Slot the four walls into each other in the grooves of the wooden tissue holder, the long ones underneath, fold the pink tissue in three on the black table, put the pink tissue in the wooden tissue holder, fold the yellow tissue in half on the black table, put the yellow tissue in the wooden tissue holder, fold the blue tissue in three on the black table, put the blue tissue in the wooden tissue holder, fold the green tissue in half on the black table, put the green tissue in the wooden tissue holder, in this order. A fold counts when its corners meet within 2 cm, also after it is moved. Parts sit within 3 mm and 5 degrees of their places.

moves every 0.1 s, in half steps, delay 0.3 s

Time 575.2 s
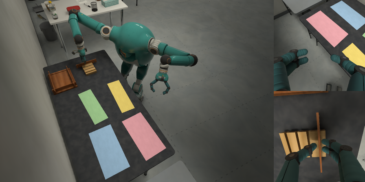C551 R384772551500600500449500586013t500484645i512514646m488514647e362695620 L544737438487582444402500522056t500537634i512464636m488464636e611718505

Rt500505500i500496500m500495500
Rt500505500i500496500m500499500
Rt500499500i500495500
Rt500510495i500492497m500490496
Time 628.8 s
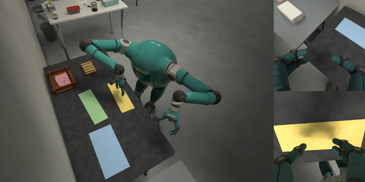C551 R473770466500600501455499589069t500456646i512542646m488542646e411690503 L548738364475582448409500543056t500537634i512464636m488464636e629717415

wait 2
R497514501
R496530500500498500500
R496540500
R496542500500498500500
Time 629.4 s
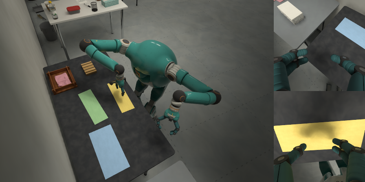C551 R473770466500600501455499589069t500456646i512542646m488542646e411691503 L548738364475582448409500543056t500537634i512464636m488464636e629717415

R496534500
R497524501
R500518500
R501516498
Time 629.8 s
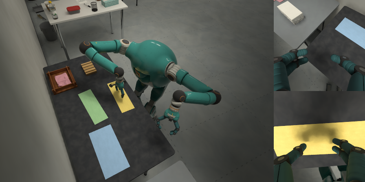C551 R472778466500600501454499589069t500456646i512542646m488542646e410696501 L548738364475582448409500543056t500537634i512464636m488464636e629717415

R503510493502506501500
R507504485500512500500
R512504475500520500500e517496477
R517504464500528500500
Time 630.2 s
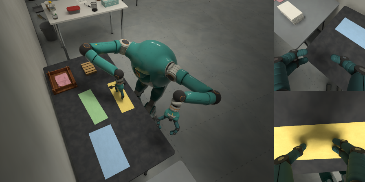C551 R472782466500600501454499589070t500456646i512543646m488543646e411697500 L548737364475582448409500543056t500537634i512464636m488464636e629717415

R523504454498536499500t500499500i500499501m500499501
R527502446498544499500
R528502443500546500500
R529504441500548500500
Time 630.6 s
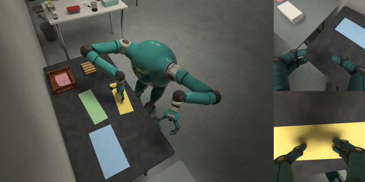C551 R475782460499600502469498595070t500457645i512544646m488544646e415697494 L548737364475582448409500542056t500537634i512464636m488464636e629717415

R530502439498548499500i500498500m500498500
R532502440497548497500i500497500m500497500
R530502439498548499500
R529502441498548499500e542498466
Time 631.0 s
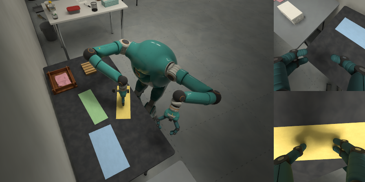C551 R481782448499600503503497600071t500456645i512544647m488544647e423698485 L548738364475582448409500542056t500537634i512464636m488464636e629717415

R531500442498548499500
R530500439498548499500
R530500439498548499500
R529500441498548499500m500500499
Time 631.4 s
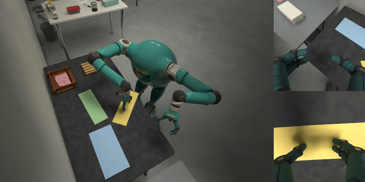C551 R487782436501600502536498593069t500456645i512542647m488542647e431699478 L548738364475582448409500542056t500537634i512464636m488464636e629717415

R530500443498548499500m500501500
R527500446498546499500i500501500
R523500454500538500500
R520500461500532500500
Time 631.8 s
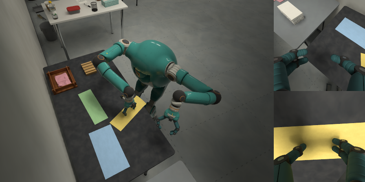C551 R493782423501600501567498575069t500456645i512542647m488542646e442701471 L548737364475582448409500542056t500537634i512464636m488464636e629717415

R516498470498524499500
R509496480498516499500
R504480491
R503462497t500504500i500496500m500496500
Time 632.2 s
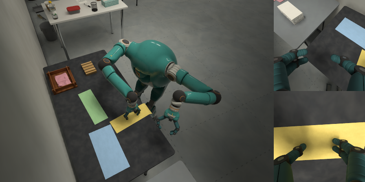C551 R498782414501600501584498554070t500456645i512542647m488543647e450703467 L548738364475582448409500542056t500537634i512464636m488464636e629717415

R504446502499500502500t500507500i500495500m500495500
R506440505498500505500t500503500i500497500m500497500
R520434514491500516500t500508499i500494499m500494499
R533434519487500523500t500499500i500500499m500499500
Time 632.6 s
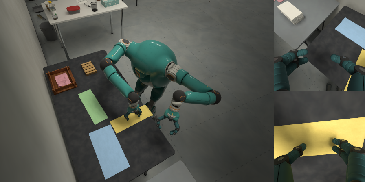C551 R499777412501600501587499550067t500457646i512541647m488541647e451700467 L548737364475582448409500543056t500537634i512464636m488464636e629717415

R533446519487500523500t500499500i500501500
R525462513490500517500m500502500
R512480508495500511500
Rm500501500
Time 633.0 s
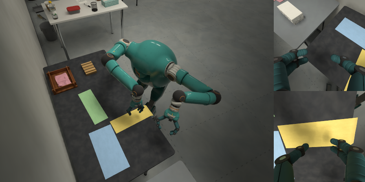C551 R504763415489599494586513549058t500462645i512537646m488537646e458688469 L548737364475582448409500543056t500537634i512464636m488464636e629717415

hold
hold
B499500501
B497499509
